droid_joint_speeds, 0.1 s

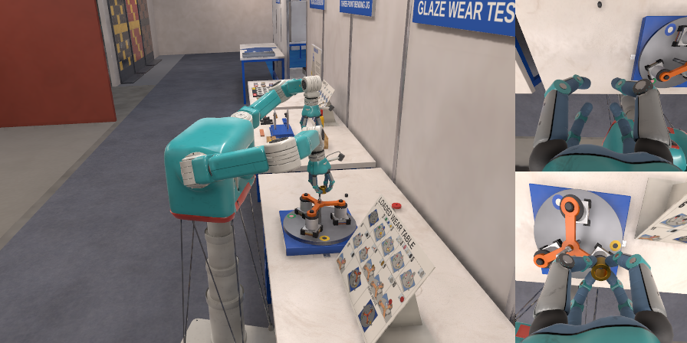R joints 103 38 -82 102 -84 78 19, 432 -37 232, 17 6 -98, -39 -91 -12, 20, tips 0 -17 121, 17 0 121, 0 16 121, -16 0 121. L joints 86 87 -54 120 -64 105 27, 345 333 335, -1 1 -100, 87 -49 -1, 43, tips 0 28 123, 29 0 123, 0 -28 123, -29 0 123. Torso joints 492. Base. Camera 546 -1454 897, -23 90 -38, 97 23 -4

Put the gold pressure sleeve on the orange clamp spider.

[0.14, -0.58, 0.03, -0.43, 0.02, 0.04, 0.17, 0.96, 0.000, 0.000, 0.000, 0.000, 0.000, 0.000, 0.000, 0.000, 0.000, 0.000, 0.000, 0.000, 0.00, 0.00, 0.00, 0.00, 0.00, 0.00, -0.01, 0.66, 0.000, 0.000, 0.000, 0.000, 0.000, 0.000, 0.000, 0.000, 0.000, 0.000, 0.000, 0.000, 0.000, 0.000, 0.000, 0.00]
